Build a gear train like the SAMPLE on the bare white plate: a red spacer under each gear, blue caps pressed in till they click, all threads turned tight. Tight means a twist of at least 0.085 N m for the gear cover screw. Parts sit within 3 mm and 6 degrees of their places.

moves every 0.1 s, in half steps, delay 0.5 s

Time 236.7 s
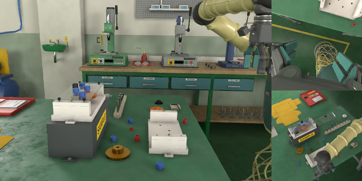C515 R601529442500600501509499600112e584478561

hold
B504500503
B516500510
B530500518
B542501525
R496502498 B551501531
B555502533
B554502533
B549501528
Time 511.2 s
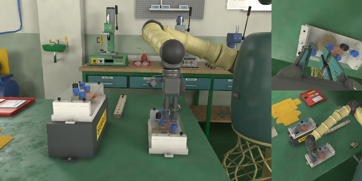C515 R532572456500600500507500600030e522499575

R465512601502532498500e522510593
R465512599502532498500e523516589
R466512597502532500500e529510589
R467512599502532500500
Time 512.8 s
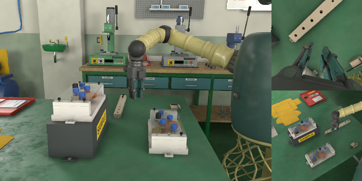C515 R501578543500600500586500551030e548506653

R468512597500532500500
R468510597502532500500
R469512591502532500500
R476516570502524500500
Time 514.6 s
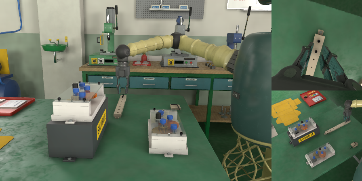C515 R481587599501600500600500492030e571516678

R502528500
R502524500
R502514498
Re500508502
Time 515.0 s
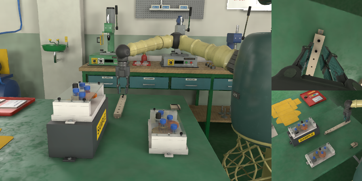C515 R481587599500600500600500492030e570516678

R500498498
R500500500500500500478
hold
R500498498
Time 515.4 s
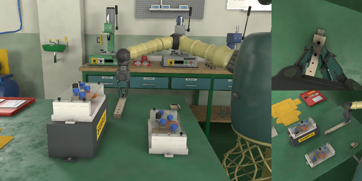C515 R482593599501600500600499492022e570518678

hold
hold
hold
R500478498
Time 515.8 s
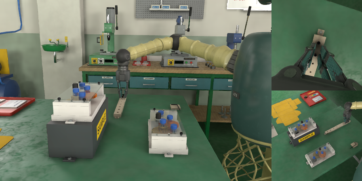C515 R482593599501600500600499492009e570519678

R501454496
R504436482500498500500
R507432467502492500500
R512448439502472500500
R517468414500454500500
R520484402500448500500e459488464
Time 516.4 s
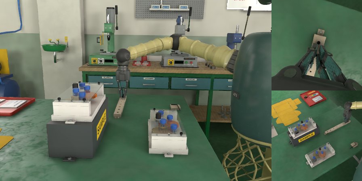C515 R482591599501600500600499492009e570518678

R522494401498450498500
R523498399498452498500
R523498399498452500500
R523498399498452500500
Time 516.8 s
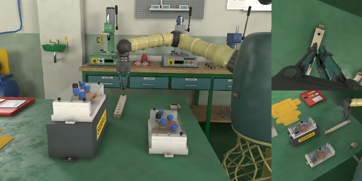C515 R483578591500600501600500502009e568512675

R522496400498452500500
R522496400500452500500e452494442
R523496399500452500500
R523498399498452500500
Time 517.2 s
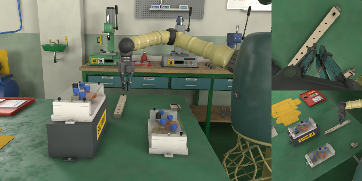C515 R488576570500600501592499540009e558509666

R522498400498454500500
R522496400498454500500
R522496400498452500500
R522498400498452500500e459500425
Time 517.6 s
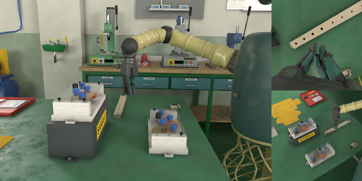C515 R493575548500600501571499571009e548506653

R522498400500452500500e458508421
R522498400500452500500e463504420
R522498400498452502500e467502417
R522496400498452502500
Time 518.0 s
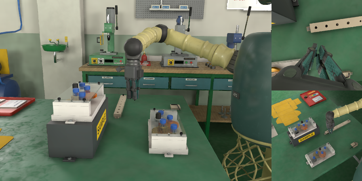C515 R498575525500600501540499592009e538504637

R522496400498452500500
R522498400500452500500
R522498400500452500500
R524496401498452500500
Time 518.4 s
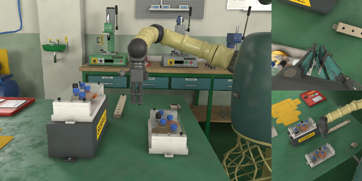C515 R504574501500600501499499600009e527504615

R524498401498452502500
R522498400498454502500
R522498400498454500500
R522498402498454500500
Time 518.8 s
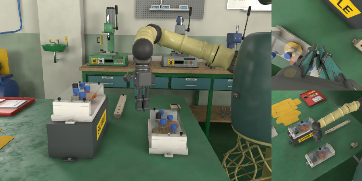C515 R508574481500600501467499594009e522504599

R521498408500456502500
R516496428500464502500
R512498447498474502500
R506498475498486502500
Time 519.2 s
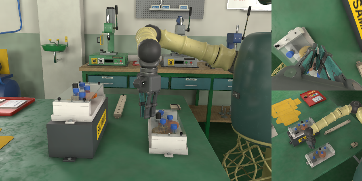C515 R513573459500600501435500576009e519506578

hold
R500500500
hold
R500500500
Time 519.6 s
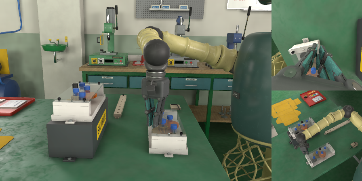C515 R518573439500600502414500551009e520508559

hold
hold
R500500502
R500500502
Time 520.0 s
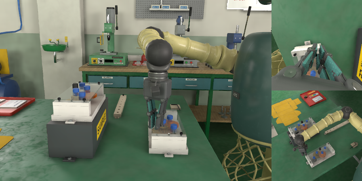C515 R519573436500600500411500545009e520509556

hold
hold
R503512505
R506524512
R504526509
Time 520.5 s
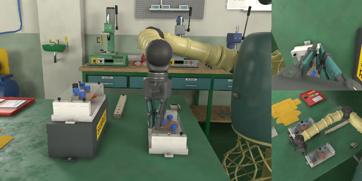C515 R518573436500600500411500545009e520509556

R503520505
R502518500
R500514498
R500512500
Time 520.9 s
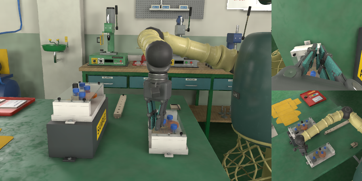C515 R519575437500600501411499545009e520509557

hold
hold
hold
R500496500
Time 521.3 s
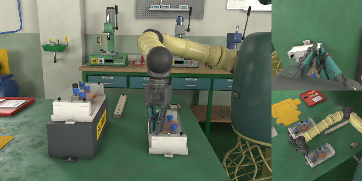C515 R519578438500600501411500545009e519511557

R500480500
R497468493
R494468488
R496482489
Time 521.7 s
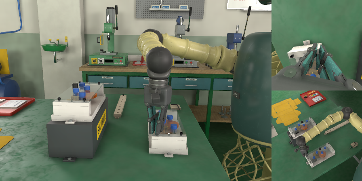C515 R519579438500600500411500545009e519512558

hold
hold
hold
R501512504
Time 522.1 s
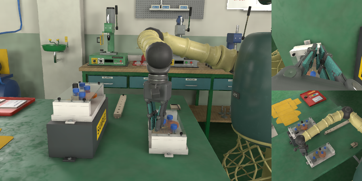C515 R519573437500600501411500545009e520509557

R502524509
R502526509
R503520505e495518505
hold
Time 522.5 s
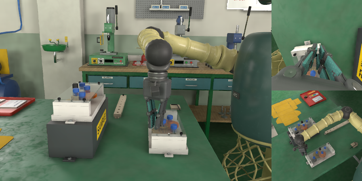C515 R518573436500600501411500545009e520509556

R500502500
hold
hold
R500506500
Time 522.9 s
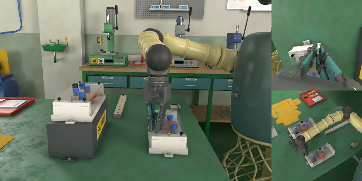C515 R519577438500600500411500545009e519511557

R500510500
R502512500
R502512500
R500508500
hold
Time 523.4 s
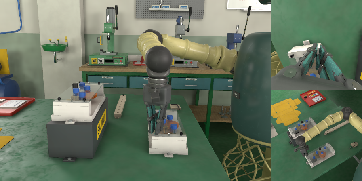C515 R519578438500600500411500545009e519512558

hold
R498504502500526498500
R495504503500556500500
R495504505500578500500
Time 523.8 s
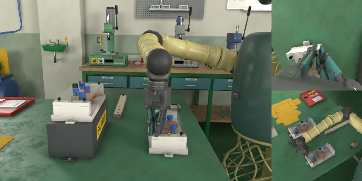C515 R519580438500600500411499545009e519513557

R494504507500592500500
R496504507502600500500
R498504510502602500500
R498504510502602500500
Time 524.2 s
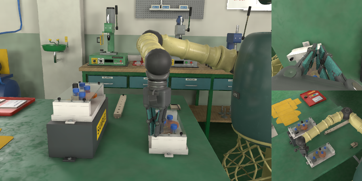C515 R519580438500600500418500558009e519513557

R500504510502602500500
R502504511502602500500
R504502509500602500500
R504502509502602500500
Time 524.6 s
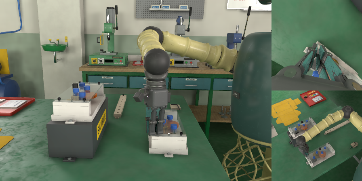C515 R518580440500600500484500599009e520507559

R506502508502602500500
R507502506502602500500
R509502504502602500500
R509500504502602500500
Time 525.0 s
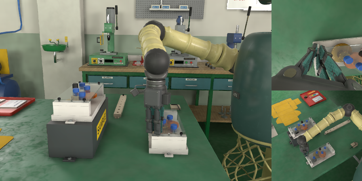C515 R518580441500600500550500586009e522502559

R510500502500604498500e524452483
R508498500500606498500
R509498498502606500500
R507498495502606500500
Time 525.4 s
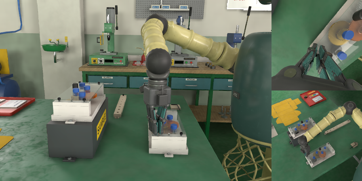C515 R519580442500600500596500526009e525493559

R507496495500608500500
R506496493500610500500e540444466
R504496493502612500500e547442457
R502494492502612500500e549446456
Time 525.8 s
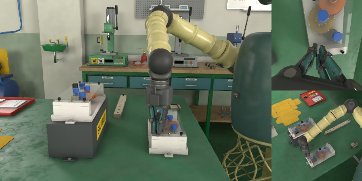C515 R521581442500600500586500449009e530483555

R500494492500612500500e553448457
R497492493500612502500e556450453
R495492495502598502500e534472469
R497492497502578500510e498502498
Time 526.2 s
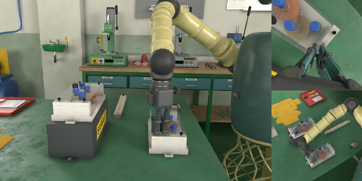C515 R523581440501600500521500402009e537473549

R496492499500550500507e485512511
Re492504506
R502498498
hold
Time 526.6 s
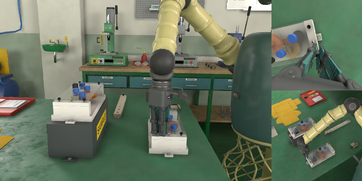C515 R522581439501600500441500420009e547462539

hold
hold
hold
hold
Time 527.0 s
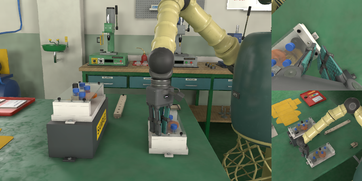C515 R522580438500600500419500441016e547463539

hold
R500500500500496500500
R502500502500476500500
R503500503500448500500
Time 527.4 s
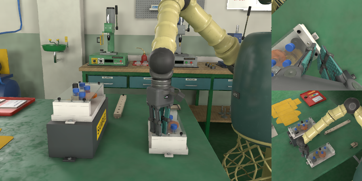C515 R522580438500600500420500441016e547463539

R503500505500420500500
R503500507500400500500
R504500509500392500500
R502502509500392500500
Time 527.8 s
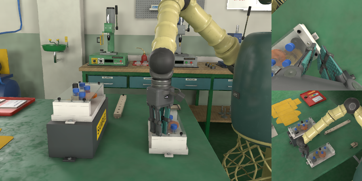C515 R522580438500600500422500438016e546463539

R500500508500392500500
R498500508500392500500
R496500507500392500500
R495500505500394500500
